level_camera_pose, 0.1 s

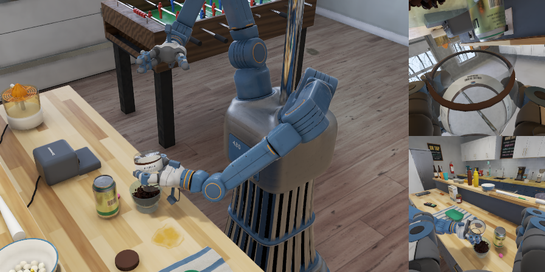R -128 609 1306, -19 7 -98, -98 7 19, 115, tips 0 -72 116, 15 70 117, -15 70 117. L -174 843 1091, -94 -5 34, -32 -23 -92, 66, tips 0 43 114, 16 -44 116, -15 -46 117. Camera 1012, 0 55 83, 100 0 0
R468652576481507402402507519115t500500500i500500500m500500500 L457711523406495534468477408066t500500500i500500500m500500500

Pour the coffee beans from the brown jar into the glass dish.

L459710520406498535470453417051t500485497i500515497m501517497
